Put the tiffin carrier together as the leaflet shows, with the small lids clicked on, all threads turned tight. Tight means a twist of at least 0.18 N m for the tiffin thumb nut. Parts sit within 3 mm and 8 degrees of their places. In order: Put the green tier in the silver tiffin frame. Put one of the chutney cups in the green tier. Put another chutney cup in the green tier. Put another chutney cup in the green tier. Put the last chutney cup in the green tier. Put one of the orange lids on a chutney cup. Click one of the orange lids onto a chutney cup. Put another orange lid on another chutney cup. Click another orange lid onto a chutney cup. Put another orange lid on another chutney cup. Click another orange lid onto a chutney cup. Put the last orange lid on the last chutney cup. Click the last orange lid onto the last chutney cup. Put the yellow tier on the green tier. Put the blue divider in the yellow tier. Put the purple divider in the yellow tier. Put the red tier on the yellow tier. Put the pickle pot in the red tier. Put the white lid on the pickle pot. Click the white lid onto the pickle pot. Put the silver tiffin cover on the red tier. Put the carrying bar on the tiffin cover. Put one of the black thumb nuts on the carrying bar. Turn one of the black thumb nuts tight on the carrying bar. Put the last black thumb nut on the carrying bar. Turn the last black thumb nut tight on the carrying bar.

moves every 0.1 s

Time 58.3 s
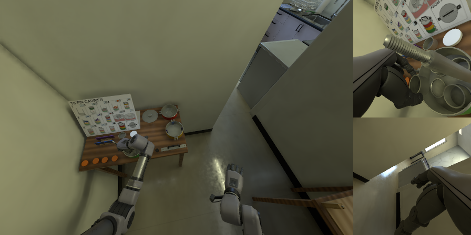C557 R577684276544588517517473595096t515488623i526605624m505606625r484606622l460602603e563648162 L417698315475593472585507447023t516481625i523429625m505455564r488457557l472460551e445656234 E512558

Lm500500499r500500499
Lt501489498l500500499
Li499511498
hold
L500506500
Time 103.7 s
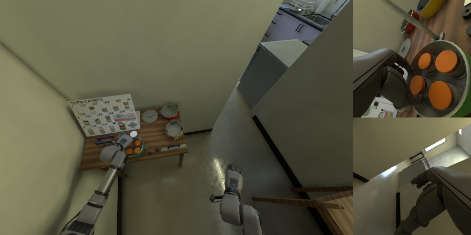C557 R577684276544588517517473595096t515488623i526605624m505606625r484606622l460602603e563648162 L415707331474593525448508415025t514483625i523429626m505455563r488457556l472460551e411651219 E512558

L500491500t500503500i500497500
hold
L500500500t500501500i500497500m500501503r500501502l500501502
Lt501498500m500500506r500501505l500501504
Lt501496500i500503500m500501510r500502510l501502508
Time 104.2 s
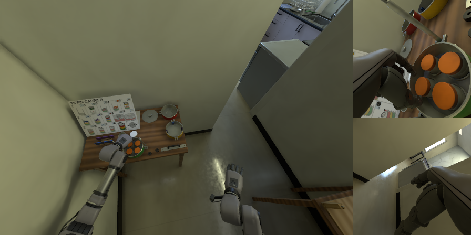C557 R577684276544588517517473595096t515488623i526605624m505606625r484606622l460602603e563648162 L414705331474593525448508415028t514484625i523426626m505456568r488459560l473461554e410651219 E512558

Lt501493500i499507500
L501500500t501491500i499510500
Lt500490500i499506500
Lt500489500i499506500
L500501500t500494499i499509498
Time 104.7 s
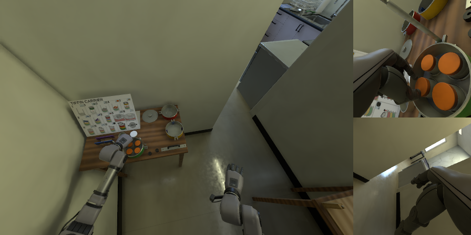C557 R577684276544588517517473595096t515488623i526605624m505606625r484606622l460602603e563648162 L415705331474593525448508415008t515470625i522437626m505457574r489460566l473463559e410651219 E512558

Lt503477491i498527488m500500498r500500498l500499498
Lt500499500i500501500m500500501r500501500l500499500
Lt500495499i500502500m500499500r500500499
Lt500503501i500495502m500500497r500500497l500500498
L500501499t500504501i501495501m500500501r500500501l500501501
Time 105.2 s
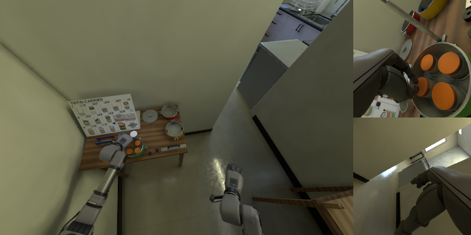C557 R577684276544588517517473595096t515488623i526605624m505606625r484606622l460602603e563648162 L415705331474593525448508415000t516463622i521447623m505456572r489460564l473462558e410651219 E512558

L500506498i501492502m500500502r500500502
L500512497
L499515496498500500500t500502501
L499519493t501496500i500501500m500500499l500500499
L498520493t502487496i499510496m500500497r500500497l500500498
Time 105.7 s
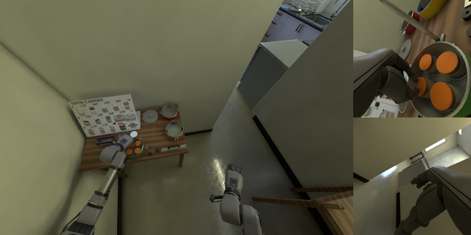C557 R577684276544588517517473595096t515488623i526605624m505606625r484606622l460602603e563648162 L415707330474593526447508415000t514465623i521443624m505456574r489460566l473463559e411651219 E512558

L498519493t503477491i498520491l500500497
Lt504477490i498521490m500500497r500500497
Lt503485493i499517492m500500497r500500497l500500497
L496516489t504487494i499515493
L498509495t503494498i499509497m500501500r500500499l500500499
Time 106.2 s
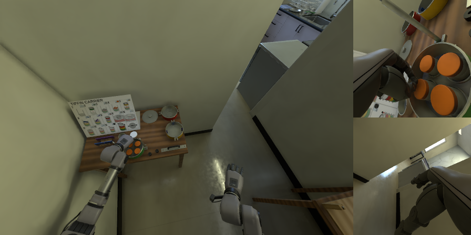C557 R577684276544588518517473595096t515488623i526605624m505606625r484606622l460602603e563648162 L415707331475593526447510416000t514455620i521448621m505456569r489460561l473463555e411652219 E512558

L500501499498500501500t502506502i500498502m500500503r500500503l500500503
L500497501t501514504i501490504m500500505r500500505l500500504
L500493501500500501500t501513503i501488503
L500484501i501488503
L500474500i500496501l500500501
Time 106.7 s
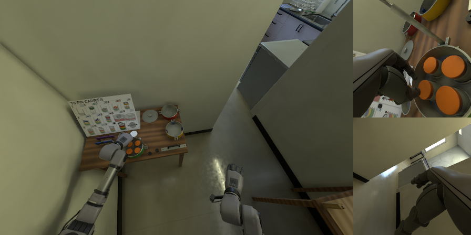C557 R577684276544588517517473595096t515488623i526605624m505606625r484606622l460602603e563648162 L415702332474593525447508415008t515469624i522435626m505456574r489460566l473463559e410651220 E512558

L499461500
L500451500i500502500
L500446500
L500446500
L500454501
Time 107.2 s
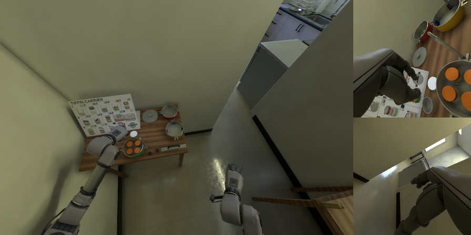C557 R577684276544588517517473595096t515488623i526605624m505606625r484606622l460602603e563648162 L415676332473593525447508415008t515470624i522437626m505456574r489460566l473463560e399646221 E512558

L500465501
L500481500
L500493499
hold
hold
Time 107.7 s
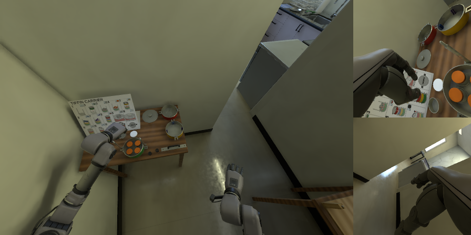C557 R577684276544588517517473595096t515488623i526605624m505606625r484606622l460602603e563648162 L415669332474593525447508415008t515470624i522437626m505456574r489460566l473463560e394642224 E512558

hold
Lt500505501i501494501m500500504r500500501
Lt500517502i502480502m500495522r500501514l500501505
Lt500531501i503467500m500472543r500492537l500498527
Lt500535498i503467497m500449542r497455552l496475546
Lt500525497i502478497m500446525r495439538l489443538
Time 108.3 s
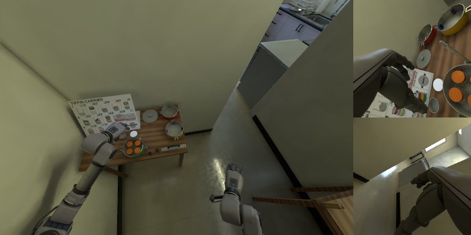C557 R577684276544588517517473595096t515488623i526605624m505606625r484606622l460602603e563648162 L415669332474593525447508415080t515505625i525400626m505418623r487434618l471450601e394642224 E512558

Lm500465506l488440514
Lm500485500r498474500l493467498
Lr499489499l497488496
L502501501t500499500i500502500m500503500r500500499l501506503
L512503505500505498500t500495501i499505500m500507500r501508499l502509504
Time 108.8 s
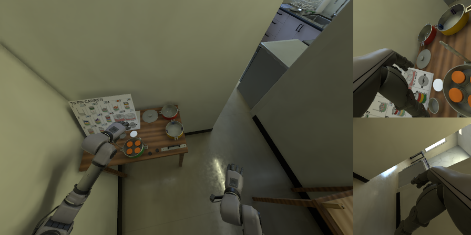C557 R577684276544588517517473595096t515488623i526605624m505606625r484606622l460602603e563648162 L416670332474593525447508416096t515511623i525399626m505397625r484398622l462407608e394643224 E512558

L524506509499510495500t500492501i499507500m500510500r501511500l502510503
L536511516498517491500t500491501i499508499m500510500r501510500l502508501
L544516520497521489500t500490500i499509499m500510500r501510500l502509500
L549518523497523489500t500490500i499510500m500510500r501510500l502509500
L552519522496522490500t500489500i499510500m500511500r501510500l501504500
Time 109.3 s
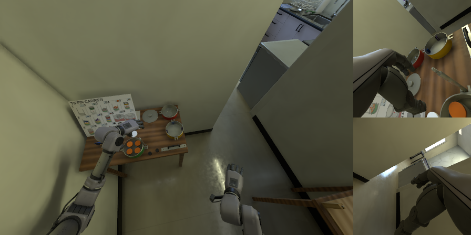C557 R577684276544588517517473595096t515488623i526605624m505606625r484606622l460602603e563648162 L438677342498597526424515437067t515495624i524413625m505413625r486415622l465422610e407648235 E512558

L552521520496520491500t500489500i499510500m500511500r501511500l501504500
L551524518496518492500t500489500i499510500m500511500r500505500l501503500
L550527516496516493500t500490500i500505500m500505500r500505500
L551530516495515494500t500497500i500505500m500504500r500504500
L549533515495514494500t500497500
